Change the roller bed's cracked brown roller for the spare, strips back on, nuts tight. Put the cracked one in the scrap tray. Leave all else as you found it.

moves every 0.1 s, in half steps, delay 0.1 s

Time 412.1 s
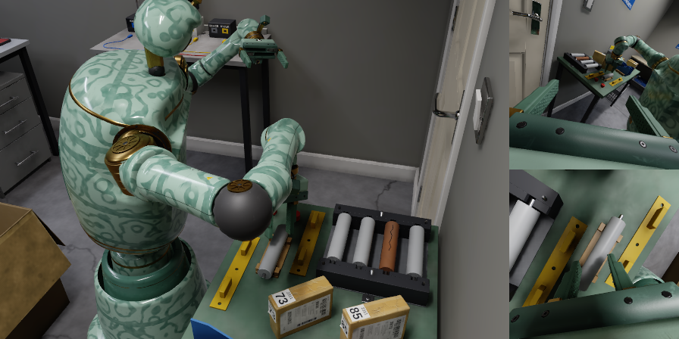C534 R510675441496597477419483443043e487613385 L505631585527517405406484470110e431664631

R596496491527392497500
R596496491524392491500
R596496491520390486500
R594496493519392482500
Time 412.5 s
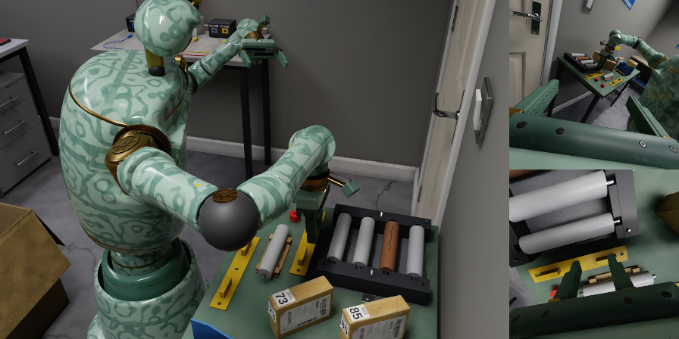C534 R530674439508600498484499401043e483615382 L505631585527517405406484470110e431664631

R594494493514394475500
R594494493511396470500e503510500
R594494493509396465500e507512504
R592492493506400460500e510514506
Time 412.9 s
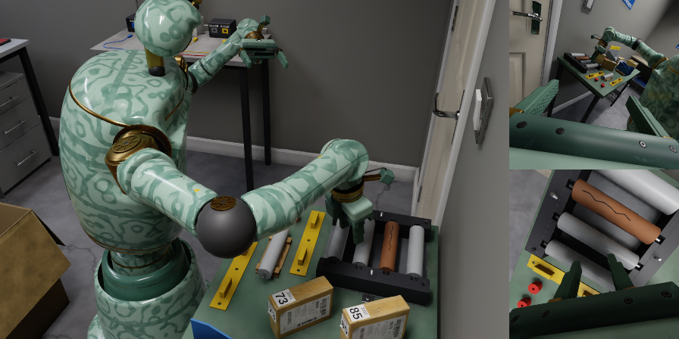C534 R552672437520595521565503424043e484617382 L505631585527517405406484470110e431665631

R579492492505414461500
R561496495502434467500
R541504499500458476500
R521510500499478486500
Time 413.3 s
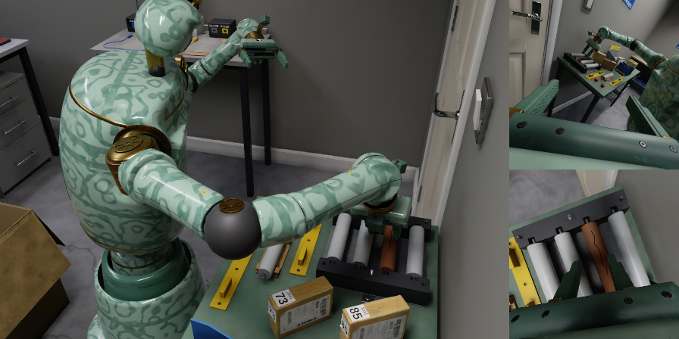C534 R565671436528590535591487461043e486620384 L505631585527517405406484470110e431664631

R508506499501492493500
hold
R498500499500500500500
hold
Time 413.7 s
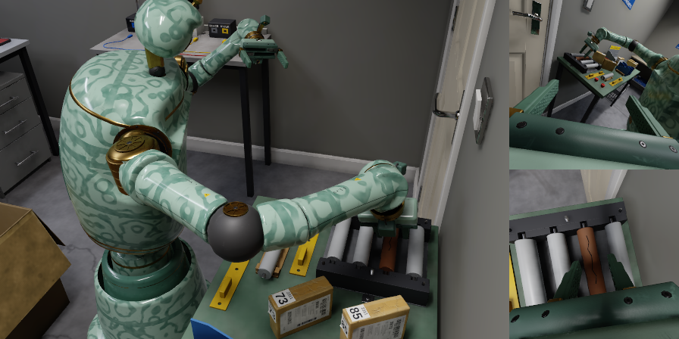C534 R567673436529588537593483467043e486621384 L505631585527517405406484470110e431664631

R499498502
hold
hold
R499510502
